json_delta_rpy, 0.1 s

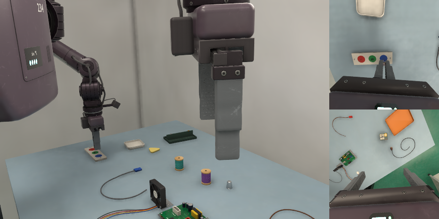R 439 -317 1162, 0 0 -100, 0 -100 0, 110. L 123 427 850, 0 0 -100, 40 -92 0, 6. Base. Camera 387 -634 1269, -1 96 -27, 100 0 -5

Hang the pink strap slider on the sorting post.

{"right": {"position": {"x": 0.4, "y": 0.4, "z": 0.0}}, "left": {"position": {"x": -0.3, "y": 0.4, "z": -0.8}, "grip": 0.05}}
